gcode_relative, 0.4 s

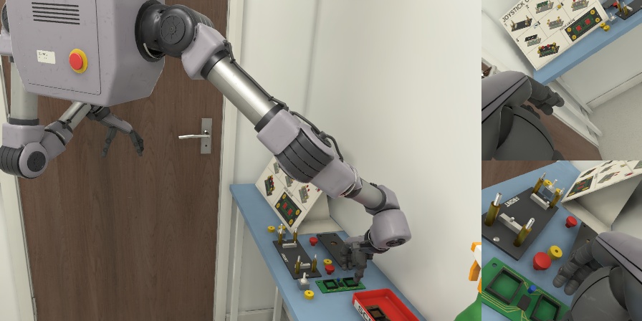R 281 -610 842, 3 1 -100, 80 60 3, 38, tips 15 20 125, 23 73 126, 5 73 125, -11 40 66, -27 38 59. L 320 190 1018, 0 0 -100, -70 72 0, 96, tips 15 12 123, 26 -105 124, 5 -106 125, -16 -106 122, -40 -102 103. Base. Camera -721 -684 1484, 87 37 -34, 41 -91 6

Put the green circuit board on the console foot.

T1 G91 G1 X-0.1 Y-1.0 Z-7.6 A0.0 B0.0 C0.0 S37.5
